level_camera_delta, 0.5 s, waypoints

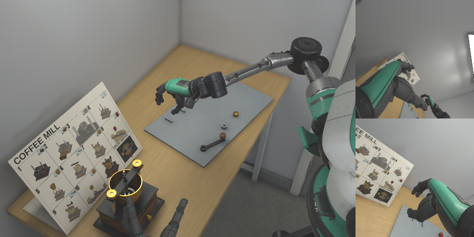R -33 851 964, -30 94 15, -76 -33 56, 41, tips 14 19 124, 24 75 125, 6 75 125, -10 40 66, -21 39 59. L -44 700 479, 6 -17 98, 99 -12 -8, 96, tips 15 12 123, 21 -106 124, 4 -106 125, -13 -107 122, -28 -104 102. Base. Camera 1096, 0 69 73, 100 0 0

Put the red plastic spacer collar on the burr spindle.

R582545669516490489500t500500500i500500500m500500500r500500500l500500500 L500500500 B500500500
